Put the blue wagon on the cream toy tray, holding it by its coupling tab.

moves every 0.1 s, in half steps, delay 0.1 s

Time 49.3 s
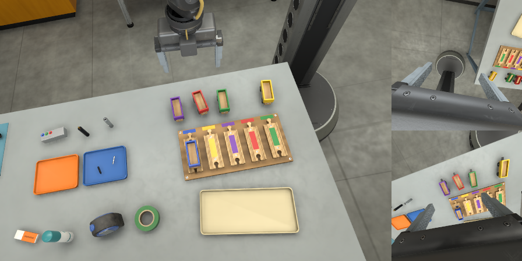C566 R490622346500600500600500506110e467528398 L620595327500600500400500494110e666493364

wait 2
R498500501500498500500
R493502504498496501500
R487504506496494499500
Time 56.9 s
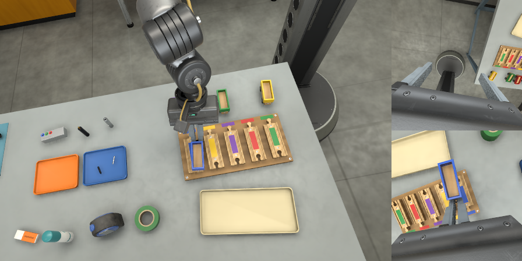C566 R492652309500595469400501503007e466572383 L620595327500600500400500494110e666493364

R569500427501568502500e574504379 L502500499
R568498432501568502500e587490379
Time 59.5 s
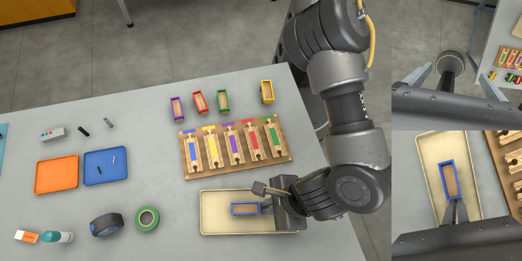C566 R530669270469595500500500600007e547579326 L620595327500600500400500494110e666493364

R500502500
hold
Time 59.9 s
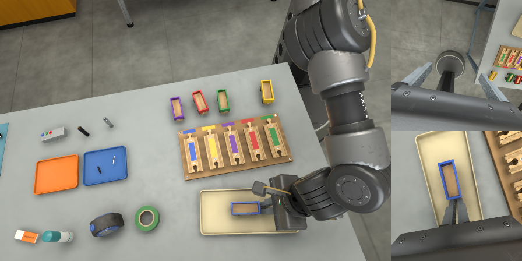C566 R530669270469595500500500600007e547580326 L620595327500600500400500494110e666493364

R500502500500500500519
hold
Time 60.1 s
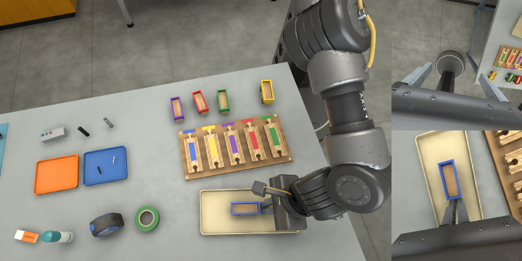C566 R530669270469595500500500600007e547580326 L620595327500600500400500494110e666493364

hold
hold
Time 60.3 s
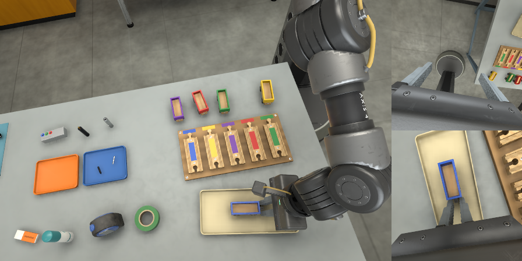C566 R530669270468595500500500600022e547580326 L620595327500600500400500494110e666493364

R503490501
R504474501
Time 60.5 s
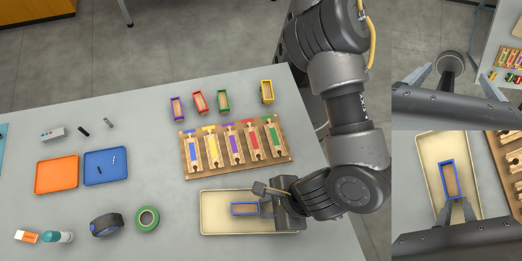C566 R530669270469595500500500600026e547580326 L620595326500600500400500494110e666493364

R511448501499500498519
R520426502
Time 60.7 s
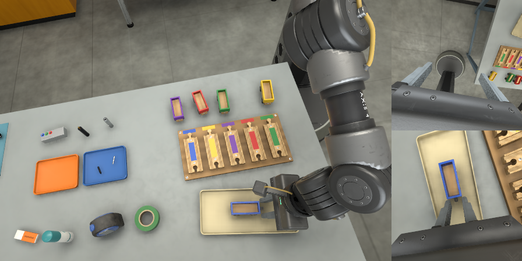C566 R531667270469595500500500600026e546578326 L620595327500600500400500494110e666493364

R525412500
R528414502e503430497
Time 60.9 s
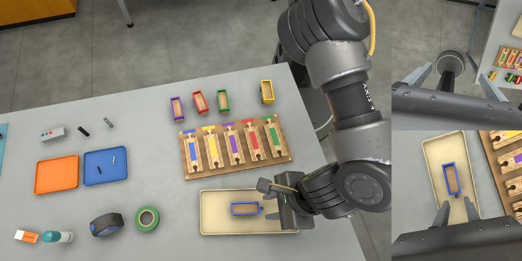C566 R533660270469595500500500600041e542571325 L620595326500600500400500494110e666493364

R525430500e510440497 Le502500499
R519452500e508458499
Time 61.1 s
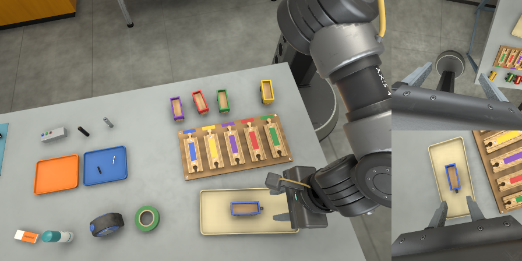C566 R535651270469595499500500600045e542564325 L620595327500600500400500494110e666493364

R509476503
hold
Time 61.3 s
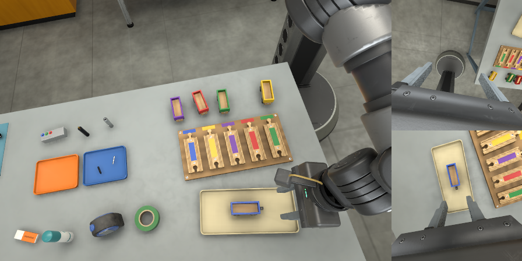C566 R538646270469595500500500600045e543560325 L620595327500600500400500494110e666494364

hold
R500500500
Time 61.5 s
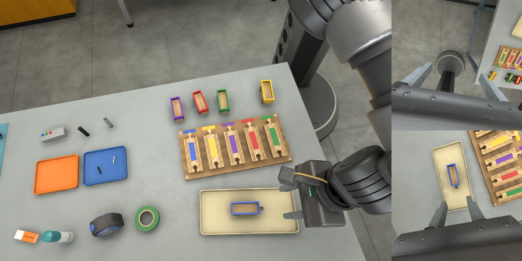C566 R538644270469595500500500600045e542558325 L620595327500600500400500494110e666493364

hold
hold
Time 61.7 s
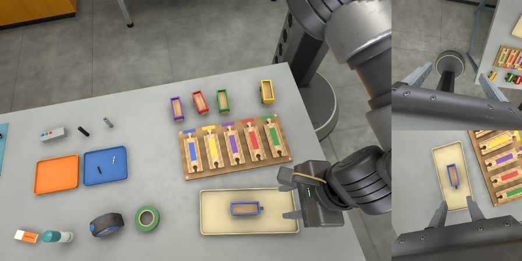C566 R538644270469595500500500600045e543558325 L620595327500600500400500494110e666493364

hold
hold
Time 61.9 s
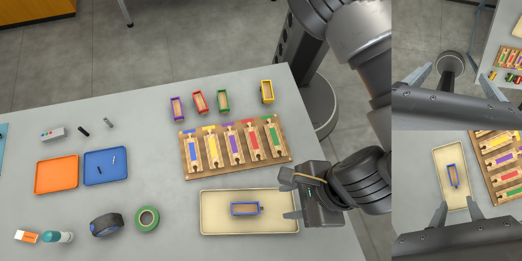C566 R538644270469595500500500600045e543558325 L620595327500600500400500494110e666493364

hold
hold
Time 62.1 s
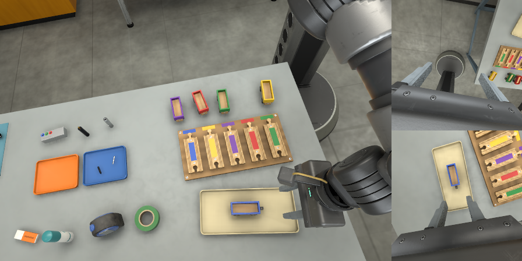C566 R538644270469595500500500600045e543558325 L620595327500600500400500494110e666493364

hold
hold
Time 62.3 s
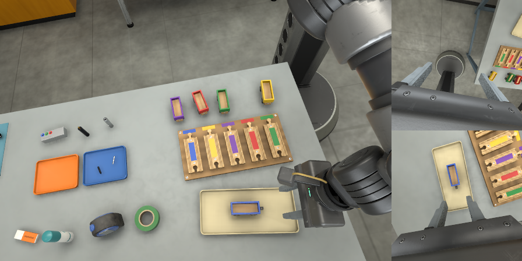C566 R538644270469595500500500600045e543558325 L620595327500600500400500494110e666493364

hold
hold
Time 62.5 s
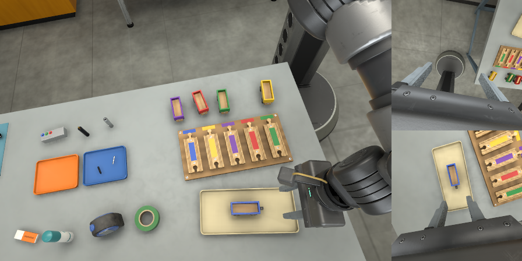C566 R538644270469595500500500600045e543558325 L620595327500600500400500494110e666493364

hold
hold
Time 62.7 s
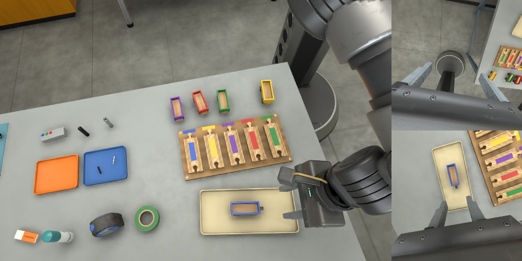C566 R538644270469595500500500600045e543558325 L620595327500600500400500494110e666493364

done
